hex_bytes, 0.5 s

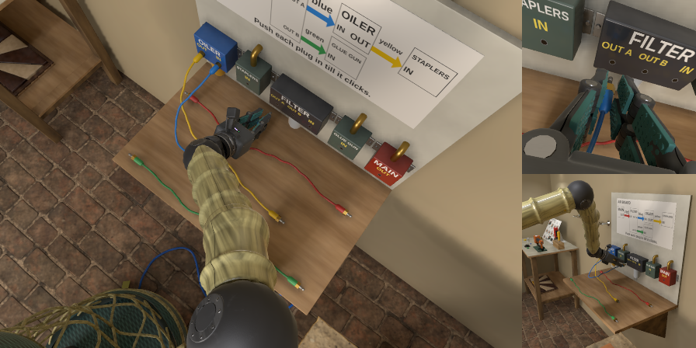R 18 880 439, 55 52 66, 78 -1 -63, 15. Camera 1851, 2 95 31, 100 -3 0

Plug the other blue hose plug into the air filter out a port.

81A7F284881D8097ECFFB
